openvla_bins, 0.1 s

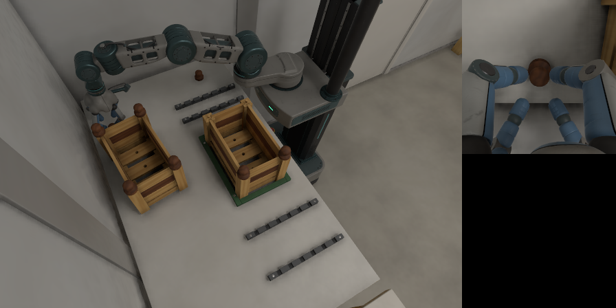R -465 -128 1130, -9 54 84, -30 79 -54, 46, tips 0 -33 158, 32 0 158, 0 33 157, -33 0 157. Base. Camera 979, 1 -51 -86

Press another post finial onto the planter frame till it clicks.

128 128 128 128 128 128 74 128 128 128 128 128 128 128 128 128 128 128 128 128 128 128
